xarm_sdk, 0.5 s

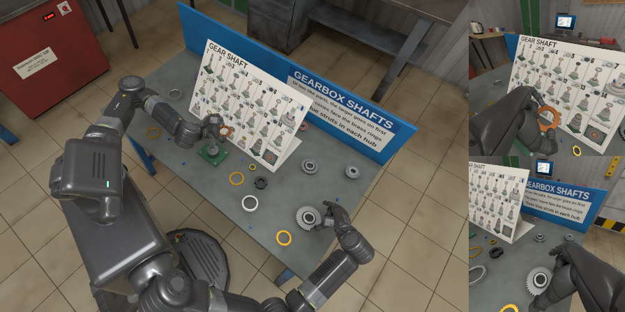R 551 -261 950, -21 45 -87, 91 42 0, 72, tips 15 -12 123, 15 106 124, 6 44 74, -10 40 66, -21 39 60. L 454 200 1023, 54 -29 -79, -47 -88 0, 31, tips 15 -15 109, 16 -78 109, 6 -45 63, -10 -43 56, -22 -42 51. Base. Camera 124 -353 1924, 28 42 -86, 82 -57 -1
right.set_servo_cartesian([551.0, -261.5, 950.0, -180.0, -30.0, 114.9])
right.set_gripper_position(636)
right.move_thumb(15.1, -12.3, 123.0)
right.move_index(15.4, 105.5, 123.8)
right.move_middle(5.7, 43.6, 74.2)
right.move_ring(-9.7, 40.5, 66.3)
right.move_little(-21.1, 39.0, 60.0)
left.set_servo_cartesian([454.4, 199.9, 1023.2, 179.8, -38.0, -27.9])
left.set_gripper_position(279)
left.move_thumb(15.4, -15.1, 109.3)
left.move_index(15.7, -78.3, 109.5)
left.move_middle(6.3, -44.8, 63.1)
left.move_ring(-10.1, -43.4, 55.6)
left.move_little(-22.0, -42.1, 51.0)
base.move(0.0, 0.0, 0.0)

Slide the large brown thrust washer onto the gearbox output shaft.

right.set_servo_cartesian([550.7, -260.9, 950.6, -179.9, -30.0, 114.9])
right.set_gripper_position(635)
right.move_thumb(14.9, -12.0, 123.1)
right.move_index(15.7, 105.6, 124.2)
right.move_middle(5.7, 43.6, 74.1)
right.move_ring(-9.8, 40.6, 66.2)
right.move_little(-20.6, 39.0, 60.1)
left.set_servo_cartesian([424.7, 272.0, 1015.5, 180.0, -37.7, -15.4])
left.set_gripper_position(142)
left.move_thumb(16.3, -23.0, 107.8)
left.move_index(16.7, -70.1, 107.6)
left.move_middle(6.3, -44.9, 63.1)
left.move_ring(-10.2, -43.6, 55.3)
left.move_little(-21.6, -42.1, 51.1)
base.move(-0.1, 0.1, 0.0)
